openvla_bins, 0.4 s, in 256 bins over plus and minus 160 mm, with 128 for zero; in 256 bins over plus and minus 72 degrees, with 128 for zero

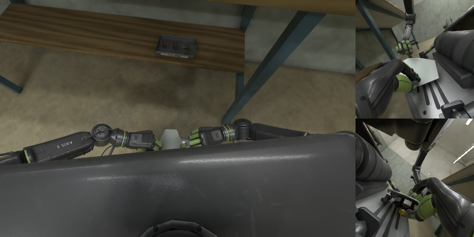R 42 114 618, -80 34 50, -55 -7 -83, 54, tips 15 12 124, 24 81 125, 6 82 125, -10 41 67, -21 39 59. L -84 139 650, 45 52 72, -89 31 33, 0, tips 15 -44 124, 24 -50 125, 6 -50 124, -10 -43 56, -22 -42 51. Base. Head -6 69. Camera 949, 0 -36 -93

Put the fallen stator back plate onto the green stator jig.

111 136 138 128 128 128 144 128 128 128 128 128 128 128 128 128 128 128 128 128 128 128 128 128 128 128 128 128 0 128 128 128 128 128 128 128 128 128 128 128 128 128 128 128 128 128 128 128 128
